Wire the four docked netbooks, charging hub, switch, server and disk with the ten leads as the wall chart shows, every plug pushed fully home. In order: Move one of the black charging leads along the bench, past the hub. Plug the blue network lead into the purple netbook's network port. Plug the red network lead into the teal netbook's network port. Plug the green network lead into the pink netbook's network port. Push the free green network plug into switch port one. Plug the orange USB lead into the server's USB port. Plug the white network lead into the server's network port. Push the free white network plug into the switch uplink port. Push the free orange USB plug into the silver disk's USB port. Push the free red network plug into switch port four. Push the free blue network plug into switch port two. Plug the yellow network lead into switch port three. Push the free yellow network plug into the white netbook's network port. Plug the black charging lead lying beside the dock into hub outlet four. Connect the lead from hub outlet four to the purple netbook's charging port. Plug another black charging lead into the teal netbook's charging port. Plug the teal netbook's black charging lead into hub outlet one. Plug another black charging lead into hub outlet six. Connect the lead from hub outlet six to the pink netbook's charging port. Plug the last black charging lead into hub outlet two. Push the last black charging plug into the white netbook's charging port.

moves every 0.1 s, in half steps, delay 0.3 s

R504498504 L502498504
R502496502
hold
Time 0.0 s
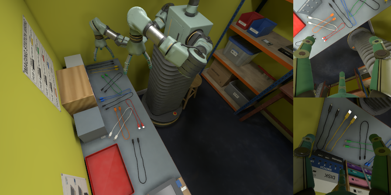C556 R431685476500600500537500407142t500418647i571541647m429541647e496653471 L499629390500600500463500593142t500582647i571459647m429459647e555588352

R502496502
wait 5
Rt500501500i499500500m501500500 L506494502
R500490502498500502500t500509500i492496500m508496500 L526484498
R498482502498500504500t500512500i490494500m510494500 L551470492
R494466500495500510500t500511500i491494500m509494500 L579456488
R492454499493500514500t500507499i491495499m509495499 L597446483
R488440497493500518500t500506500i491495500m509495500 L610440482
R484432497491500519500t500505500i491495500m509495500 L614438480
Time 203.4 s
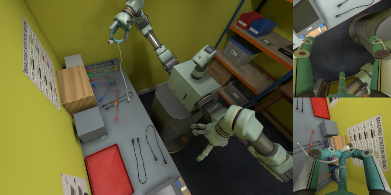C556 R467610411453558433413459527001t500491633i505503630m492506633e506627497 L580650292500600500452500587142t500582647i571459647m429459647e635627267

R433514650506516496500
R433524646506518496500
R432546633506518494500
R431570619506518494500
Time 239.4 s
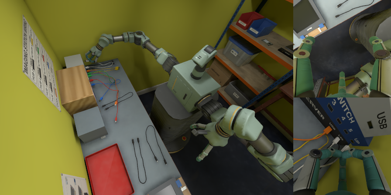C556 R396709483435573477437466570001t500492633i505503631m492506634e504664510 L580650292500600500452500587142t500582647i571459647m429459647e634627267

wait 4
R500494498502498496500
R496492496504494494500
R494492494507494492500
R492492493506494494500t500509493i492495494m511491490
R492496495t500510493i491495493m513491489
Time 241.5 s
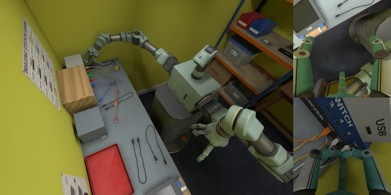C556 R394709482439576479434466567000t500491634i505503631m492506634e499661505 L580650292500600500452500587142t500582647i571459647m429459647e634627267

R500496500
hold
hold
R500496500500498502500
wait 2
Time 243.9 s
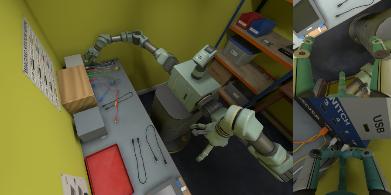C556 R394709483436575483440466572000t500492633i505503631m493507634e500662506 L580650292500600500452500587142t500582647i571459647m429459647e634627267

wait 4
R504496498
R508498501502500502500
R508498501507502509500
R508500501515502515500t500510493i492495493m512490489
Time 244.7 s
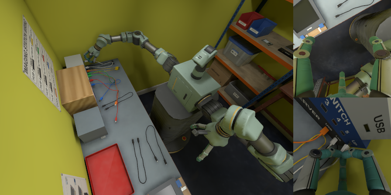C556 R394709483436575482440466572000t500492633i505503631m493507634e500662506 L580650292500600500452500587142t500582647i571459647m429459647e634627267

Rt500508495i494496495m510491491
R506496498509500509500
hold
hold
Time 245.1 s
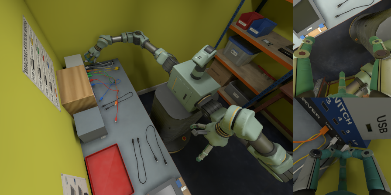C556 R394710483434573485441461571000t500492633i505503631m493507634e502663508 L580650292500600500452500587142t500582647i571459647m429459647e634627267

R502496500
hold
hold
hold
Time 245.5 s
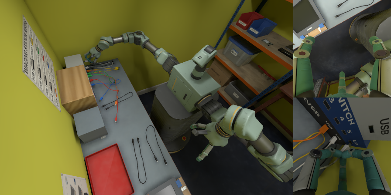C556 R394710483431571488443456569000t500492633i505503631m493507634e503663509 L580650292500600500452500587142t500582647i571459647m429459647e634627267

hold
hold
hold
hold
R504494500
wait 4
R504496496498498502500
R506494494498494506500
R507494492498494506500
R506494494498494506500
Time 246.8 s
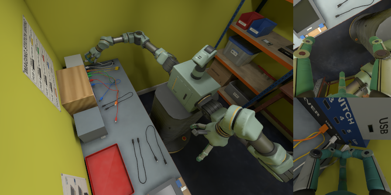C556 R394709483431571488443456569000t500492633i505503631m493507634e503663509 L580650292500600500452500587142t500582647i571459647m429459647e634627267

R502496496
hold
R498498500
R498498500
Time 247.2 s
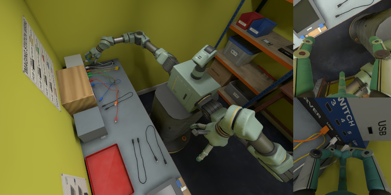C556 R395709482429569486442455568000t500492633i505503631m493507634e504664510 L580650292500600500452500587142t500582647i571459647m429459647e634627267

R498498500
R500498500
R498496498
hold
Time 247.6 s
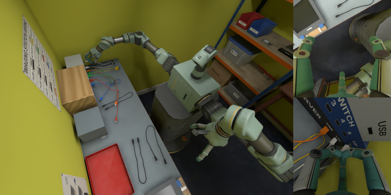C556 R394709482429569485442455568000t500492633i505503631m493507634e504664510 L580650292500600500452500587142t500582647i571459647m429459647e634627267

R496494496
R494494496t500509494i492495494m511491490
R492494497500502500500t500510493i491495493m513490489
R490494497500506500500t500511492i490494491m514490487
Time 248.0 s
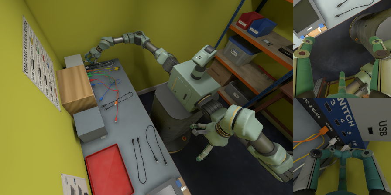C556 R394709482429569485442455568000t500492633i505503631m493507634e504664510 L580650292500600500452500587142t500582647i571459647m429459647e634627267

hold
R502498498500500500500
R502498498i490494492
hold
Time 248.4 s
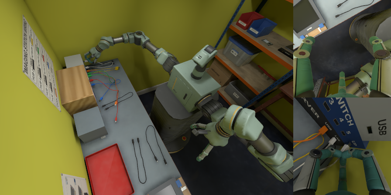C556 R394709483429569485442455568000t500492633i505503631m493507634e503664509 L580650292500600500452500588142t500582647i571459647m429459647e634627267

hold
hold
hold
hold
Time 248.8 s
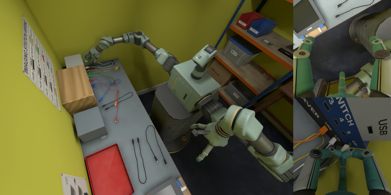C556 R394709483429569485442456569000t500492633i505503631m493507634e503664509 L580650292500600500452500587142t500582647i571459647m429459647e634627267

hold
hold
hold
hold
R502496498
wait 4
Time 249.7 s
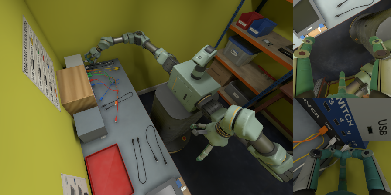C556 R394709483429569485442456569000t500492633i505503631m493507634e503664509 L580650292500600500452500587142t500582647i571459647m429459647e634627267

hold
hold
R502496500
hold
hold
Rt500508495i494496495m510491491
R504496500
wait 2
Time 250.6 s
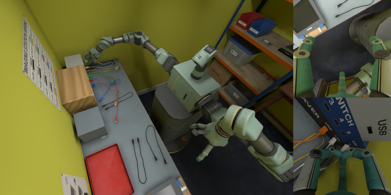C556 R394709483429569485442456569000t500492633i505503631m493507634e504664509 L580650292500600500452500587142t500582647i571459647m429459647e634627267

hold
hold
hold
hold
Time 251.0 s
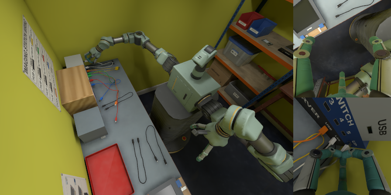C556 R394709483429569485442456569000t500492633i505503631m493507634e504664510 L580650292500600500452500587142t500582647i571459647m429459647e634627267

R502498500502500500500
R502498498504500500500
hold
R502496498
R500496498
hold
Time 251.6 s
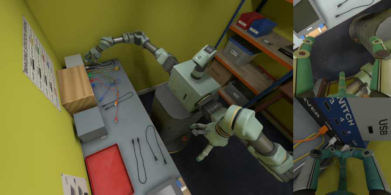C556 R394710483429569486442455568000t500492633i505503631m493507634e504664509 L580650292500600500452500587142t500582647i571459647m429459647e634627267

R500496498
R498494498
R496494498
R496494498
